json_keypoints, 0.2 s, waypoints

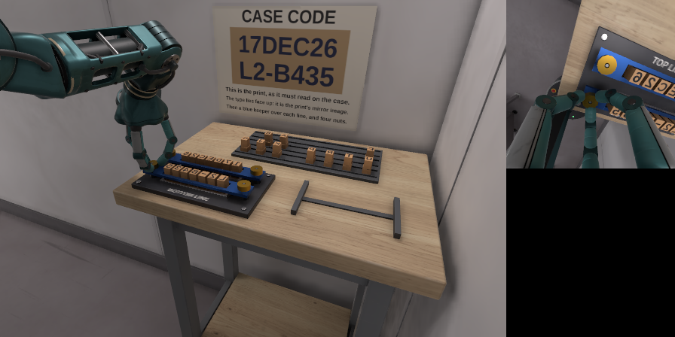R 396 321 49, 0 0 -100, 56 -83 0, 19, tips 0 -19 152, 15 9 152, -15 9 152. Base. Camera 371 -286 354, 34 80 -50, 92 -40 -1
{"arm": {"points": [396.2, 321.5, 168.6, 385.1, 337.4, 48.5, 407.2, 304.8, 48.6], "thumb": [0.0, -18.8, 152.2], "index": [15.2, 8.8, 151.9], "middle": [-15.3, 8.8, 151.7]}, "base": [0.0, 0.0, 0.000]}

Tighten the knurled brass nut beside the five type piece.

{"arm": {"points": [396.4, 320.4, 168.5, 395.4, 332.2, 48.5, 397.4, 308.4, 48.5], "thumb": [0.0, -4.6, 145.7], "index": [-2.2, -1.7, 141.5], "middle": [1.7, -1.2, 141.7]}, "base": [0.2, 0.0, 0.000]}
